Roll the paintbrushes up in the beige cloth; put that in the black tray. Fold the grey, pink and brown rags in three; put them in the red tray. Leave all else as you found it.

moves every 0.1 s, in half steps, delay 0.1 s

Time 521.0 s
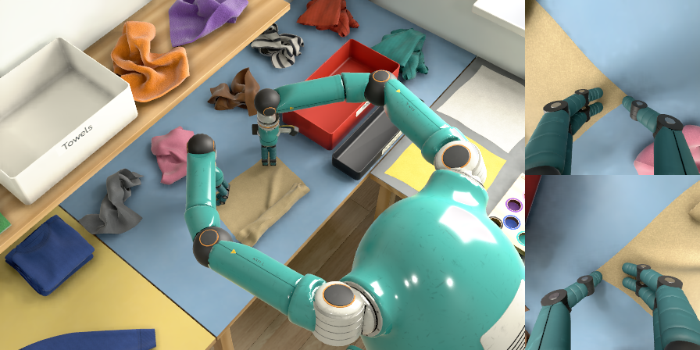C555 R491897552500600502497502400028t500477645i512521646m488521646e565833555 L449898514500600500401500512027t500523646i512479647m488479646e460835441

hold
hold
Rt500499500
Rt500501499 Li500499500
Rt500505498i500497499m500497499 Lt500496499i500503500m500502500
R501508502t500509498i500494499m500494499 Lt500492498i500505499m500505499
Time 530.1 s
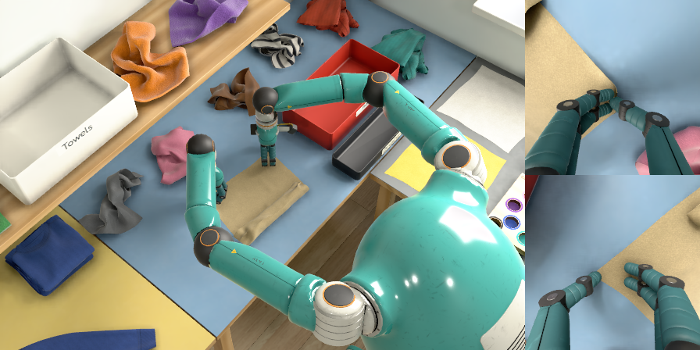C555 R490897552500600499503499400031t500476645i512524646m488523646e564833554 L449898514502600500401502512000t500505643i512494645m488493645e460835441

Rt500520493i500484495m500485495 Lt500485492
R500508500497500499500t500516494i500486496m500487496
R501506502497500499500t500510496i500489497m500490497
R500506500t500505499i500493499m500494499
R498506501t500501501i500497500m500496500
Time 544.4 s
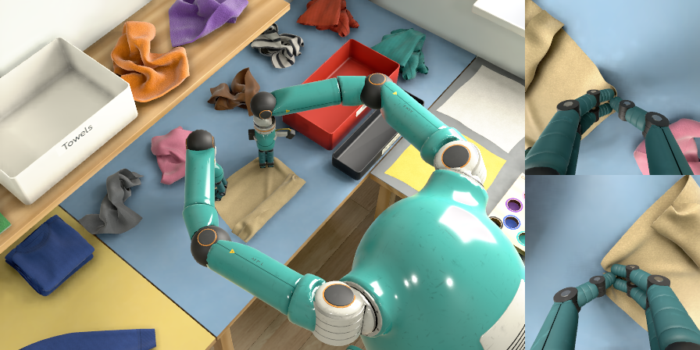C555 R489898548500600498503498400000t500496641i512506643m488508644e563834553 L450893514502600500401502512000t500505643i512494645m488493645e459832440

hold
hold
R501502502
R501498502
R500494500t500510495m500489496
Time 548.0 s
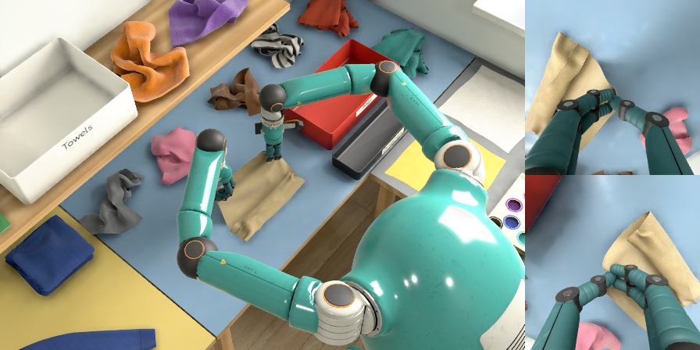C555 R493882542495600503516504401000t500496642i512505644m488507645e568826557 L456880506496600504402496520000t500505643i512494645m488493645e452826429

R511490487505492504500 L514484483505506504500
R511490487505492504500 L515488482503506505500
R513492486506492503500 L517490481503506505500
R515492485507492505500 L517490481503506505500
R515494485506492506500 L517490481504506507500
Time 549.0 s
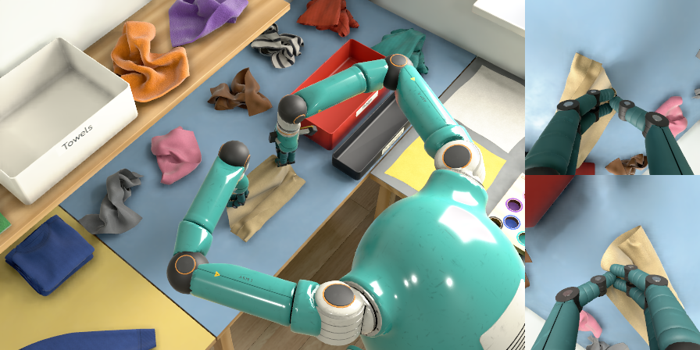C555 R500877534485598513530517406000t500496642i512505644m488507645e576823560 L465874496485598513407482531000t500505643i512494645m488493645e448823418

R513494486506492503500 L515492482504506507500
R515496485507492505500 L517496481504506507500
R515500485507494505500 L520500482503504505500
R516504487507494505500 L520502482503504505500
R517504486506494503500 L520506482504504507500
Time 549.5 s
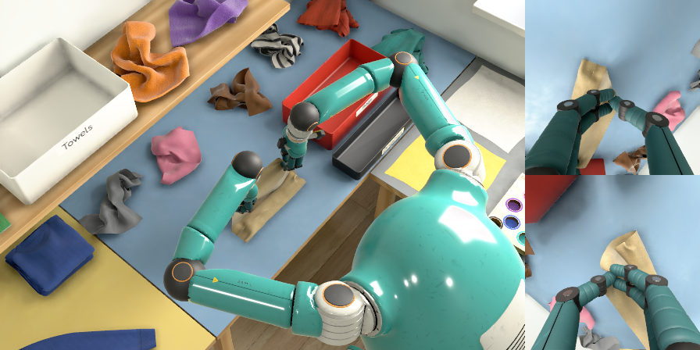C555 R504876530479596517536524410000t500496642i512504644m488507645e578822561 L470872491480596518410475535000t500505643i512494645m488493645e447823415

R517504486506494503500 L520506482504504507500
R516504487506494503500 L520506482504504507500
R516504487507494505500 L520506482504504507500
R517504486506494506500 L520506482504502507500
R517504486505494504500 L518506483504504507500
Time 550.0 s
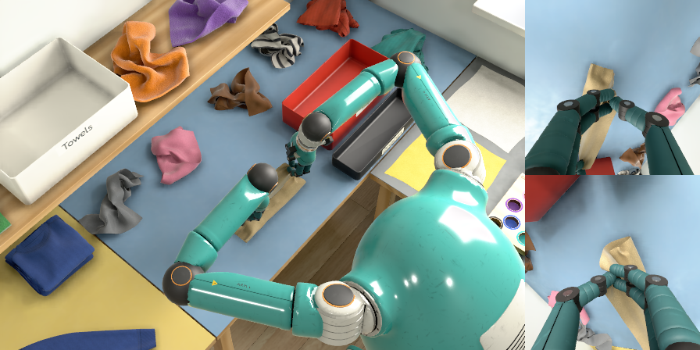C555 R508877527474594522540531414000t500496642i512504644m488507645e580823562 L475874487475594523413468537000t500505643i512494645m488493645e447823413

R516506487506494503500 L518506483504504507500
R516506487507494505500i500493497m500486494e503496501 L520506482503504505500e502496499
R513504491506496503500 L517504486503502505500
R510500492504496503500 L511502492502502504500
R504502495 L505502497
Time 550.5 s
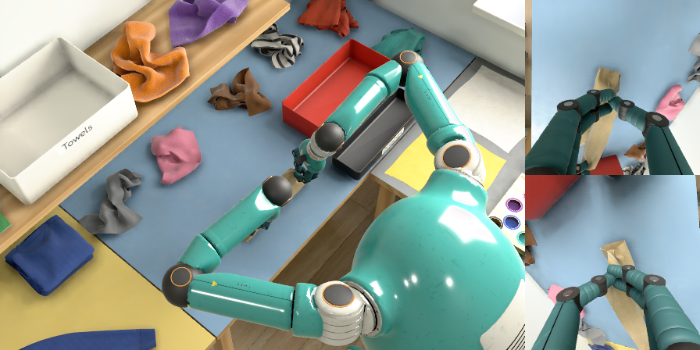C555 R512878524469592526542538418000t500497642i512501643m488507645e581823562 L480875483470592527416461538000t500505643i512494645m488493645e446823412

Rt500513493 L502502499
L502500499500500500500
Ri500493497 L500500500
hold
L500500500
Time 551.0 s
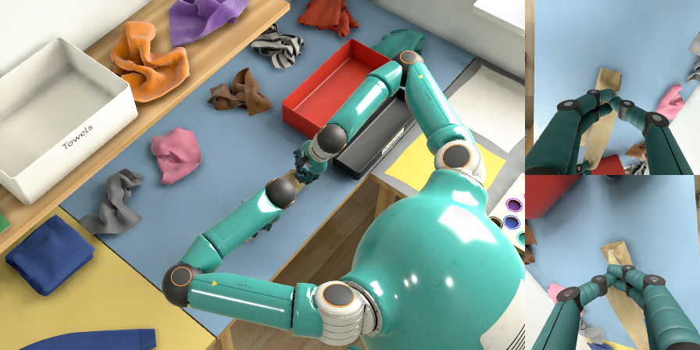C555 R512878523469591526543538418000t500497642i512501643m488507645e582823562 L480875482470591527416461538000t500505643i512494645m488493645e446823412

Rm500485494
hold
hold
Rt500514492i500492496
hold
Rm500485493
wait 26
R502502499 L502504499
R504504495 L504506495
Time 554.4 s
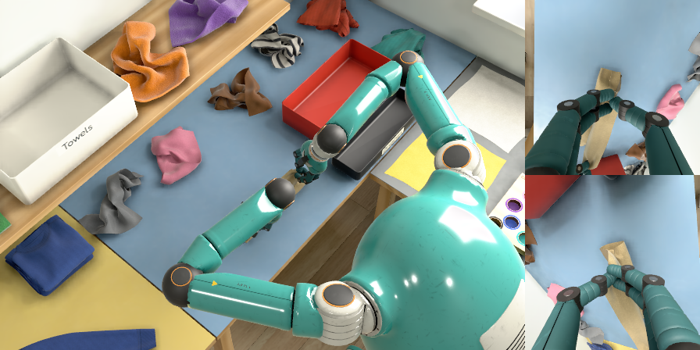C555 R512878523469591526543538418000t500497642i512500643m488507646e582823562 L480875482470591527416461538000t500505643i512494645m488493645e446824413

R508508493501498497500 L510510492497502499500
R510510492500498496500 L510512490
R510512492498498496500 L510514490496502497500
R510512492498498496500 L510514490496502497500
R510510492498496496500 L511514492496502497500
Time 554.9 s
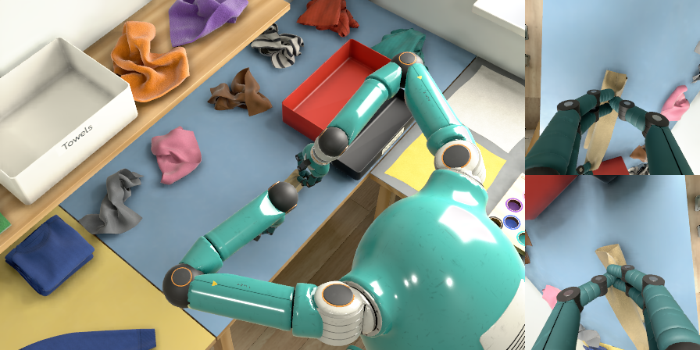C555 R514881521471592525545536418000t500497642i512500643m488507646e581824562 L483878480471592525416463540000t500505643i512494645m488493645e447825413

R510510490498496496500 L510514490496502497500
R511510492498498496500 L512514489
R510512492498498496500 L512514489499502498500
R510512492498498496500 L511514492496502497500
R509512491500498496500 L510514492496502497500
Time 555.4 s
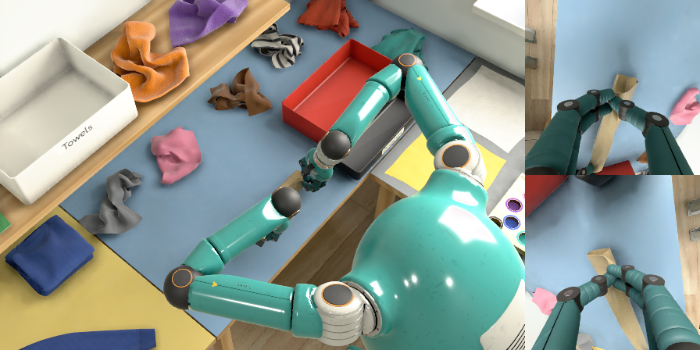C555 R517884519473594522548533419000t500497642i512500643m488507646e582826562 L486882477473593524416466543000t500505643i512494645m488493645e447828413

R510510492500498496500 L510516492496502497500
R508512493498498496500 L509516491496502497500
R508514493495498496500 L510516492496502497500
R506514494497498495500 L508518493495502496500
R506514494497498495500 L506518494495502496500
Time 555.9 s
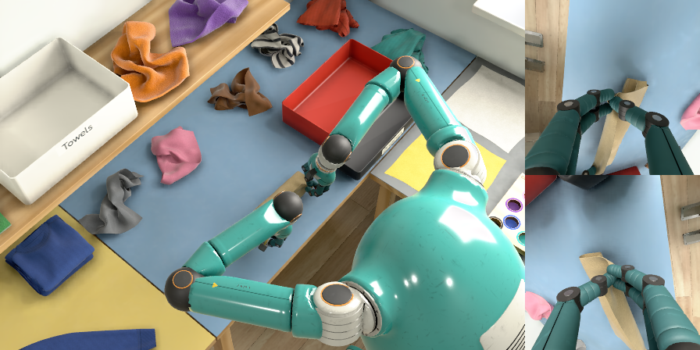C555 R519887517476595520551530419000t500497642i512500643m488507646e581828562 L488886475476595521416469546000t500505643i512494645m488493645e447831413

R506516494495498496500 L506518494497502495500
R504516495495498496500 L506518494497502495500
R504514495497498495500 L504518495496502497500
R504514495497498495500 L504520495496502497500
R505516497497498495500 L506518494495502496500e500504500
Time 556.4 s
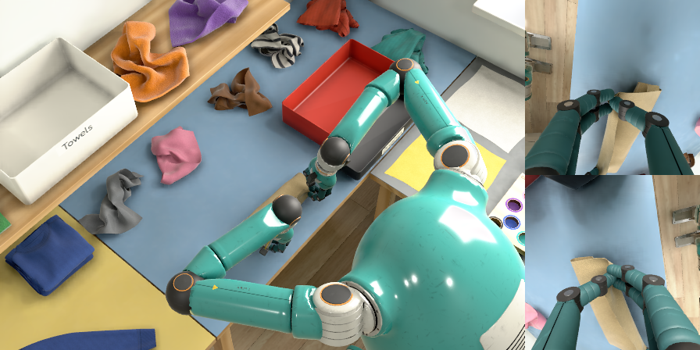C555 R521891516481597517554525420000t500497642i512500643m488507646e581830562 L490891474480596518416474548000t500505643i512494645m488493645e447834412

R505512497e500500500 L505514497
R504508498499498498500 L504510498497502499500
R502504499
R502504499497500499500 L500502500499500498500
hold
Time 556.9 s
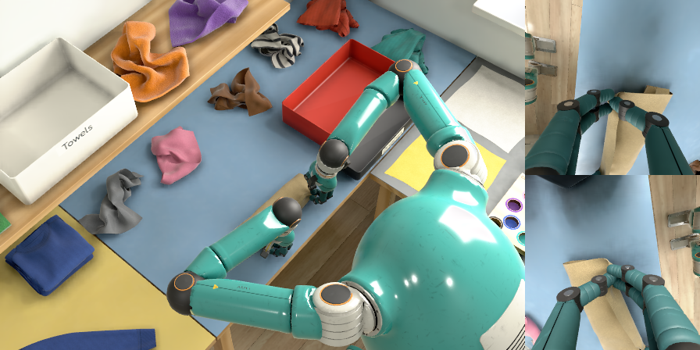C555 R522894515483597515556522420000t500497642i512500643m488507646e581830562 L491894473482597515416477550000t500505643i512494645m488493645e447834413

hold
hold
hold
hold
hold
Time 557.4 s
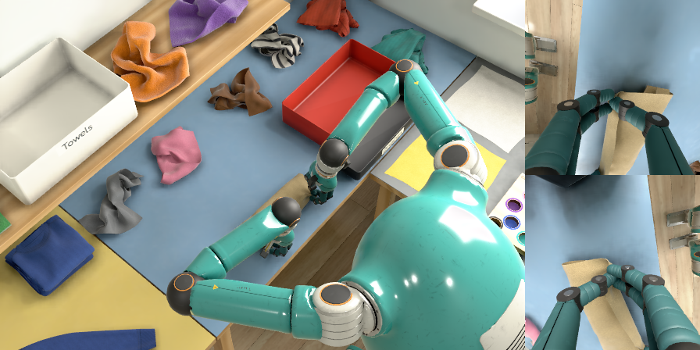C555 R522894515483597514556522420000t500497642i512500643m488507646e581830562 L491894473483597515416478550000t500505643i512494645m488493645e447834412

hold
hold
hold
R501504497498500496500 L502504499498500496500
R501508497496500493500 L503510496494500494500
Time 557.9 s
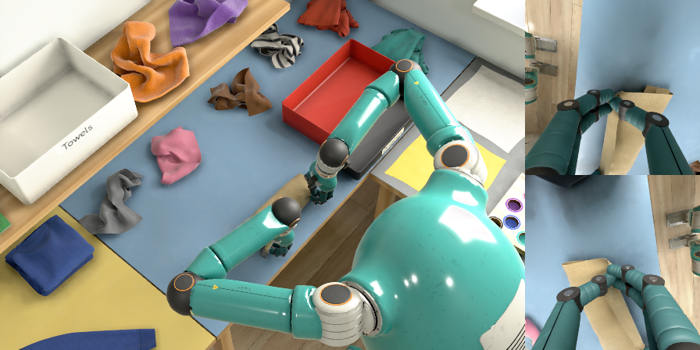C555 R522894515483597514556522420000t500497642i512500643m488507646e581830561 L491894473483597515416478550000t500505643i512494645m488493645e447834412

R502508499494500494500t500509495i500497498m500490495 L503510496494500494500t500490495i500508497m500509497
R504506498494500494500t500498501i500505502m500499499 L504506498494500494500t500501500i500499500m500500499
R505502497493500492500t500488503i500514504m500507501 L504502498493500492500t500510502i500491501m500493501
R506500494493500492500t500489503i500511503m500506501 L506500494493500492500i500492501m500494501
R508498493494500494500t500483503i500514502m500512501 L507500492493500492500t500514502i500487502m500489502
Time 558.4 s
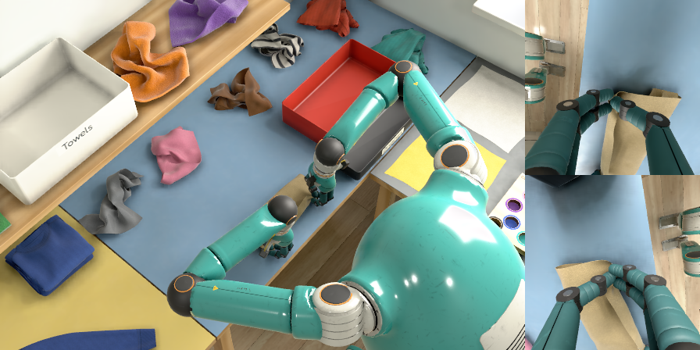C555 R523896514490599509557513419001t500491644i512508646m488510646e581831561 L492896472490599510415486551002t500510644i512490645m488490645e447835412

R510498490494500494500t500494501i500505500m500504500 L509498491493500492500t500506501i500495501m500495501
R510494490493500492500t500492500i500509500m500508500 L510494490493500492500t500508500i500492500m500492500
R510490490493500492500t500498500i500504500m500503500 L513492491494500494500t500503500i500497500m500496500
R510484492t500494500i500507500m500507500 L510486492t500506500i500494500m500493500
R509480495t500497500i500504500m500504500 L506480494m500496500
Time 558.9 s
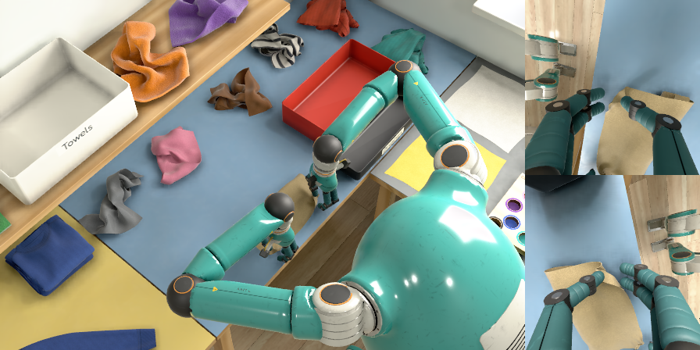C555 R526894511496600504557505418024t500479646i512520646m488520647e581830561 L495895469496600504414494551024t500521646i512480647m488480646e447834412

R500474500t500494500i500506500m500506500 L500472500t500505500i500495500m500495500
R493472504t500496500 L496470505i500496500
R494482506 L494482506
hold
R500500500 L500500500
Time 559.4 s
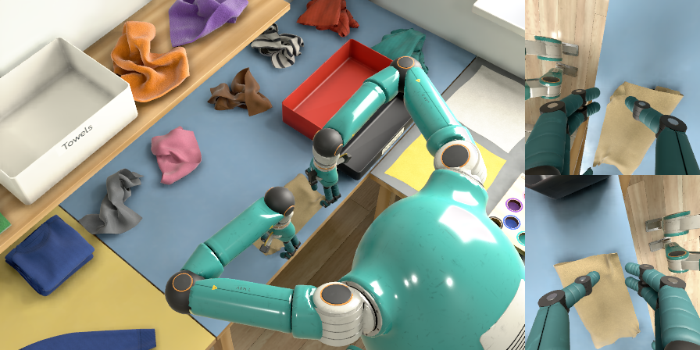C555 R526888512496600504557505418036t500473646i512526646m488526647e581827562 L495889469496600504414494551035t500527646i512474647m488474647e447831412

hold
Rt500496500i500504500m500504500 L498498501t500504500i500496500m500496500
R494496501499498498500t500488500i500512500m500512500 L495496507499502498500t500512500i500488500m500488500
R488492502496494497500 L492492514495506496500
R481488506495490496500 L488486520494508494500
R475486509494488494500 L483482527494510494500m500496500
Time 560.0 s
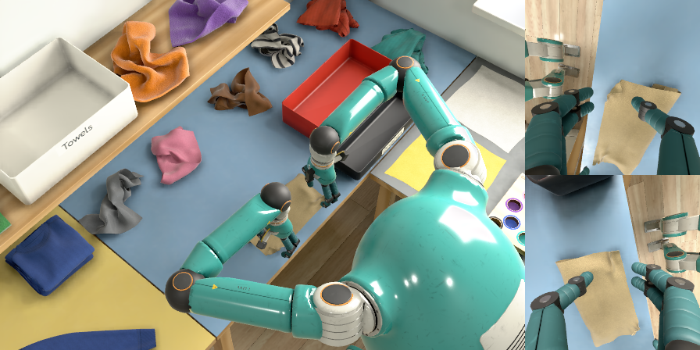C555 R523887512498600501561502421058t500462646i512537646m488537647e580827561 L493887472499600502416498554057t500538646i512463647m488464647e447830413

R471486509494488494500 L481484531495510496500
R471490509495488496500 L483490532495510496500
R473496508499490498500e481492494 L485496535498508496500
R471500509500494500500 L486498537500506500500e505494522
R470500507500496500500 L485500535501506502500
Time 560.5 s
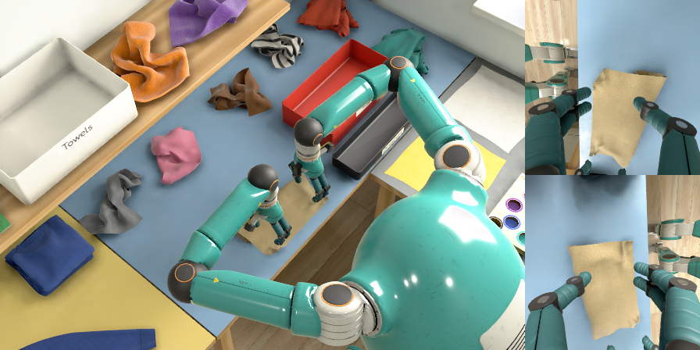C555 R516885515501600498568498427060t500461646i512538646m488538647e574825560 L489885481502600498421503561059t500539646i512462647m488462647e448829419

R470500507500494500500 L486502537500508500500
R471502509500494500500 L486502537500506500500
R471502509501494502500 L486500537501506502500
R471502509501494502500 L485502535501506502500
R473502508 L487502534500506500500
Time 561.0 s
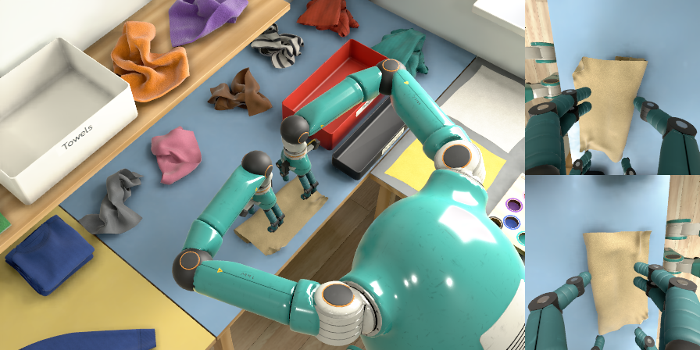C555 R508885517501600499572498430060t500461646i512538646m488538647e569826558 L485885491501600498425502566059t500539646i512462647m488462647e451829425

R476500506500496500500 L489500529500506500500
R482500505 L491500521
hold
L499502503
R500500500
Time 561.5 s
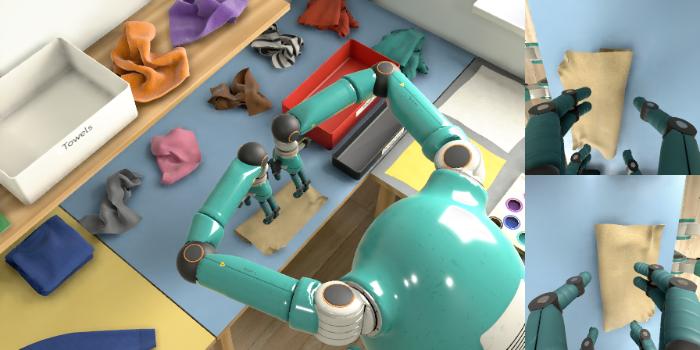C555 R504885518501600499573498432060t500461646i512538646m488538647e567826556 L483885496501600498427502568059t500539646i512462647m488462647e452829429

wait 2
R501504502 L501502502
R502508504 L502506504502502499500
R503512505 L506512506
R504516507 L507516508
R504518507501500502500 L505516509501500502500
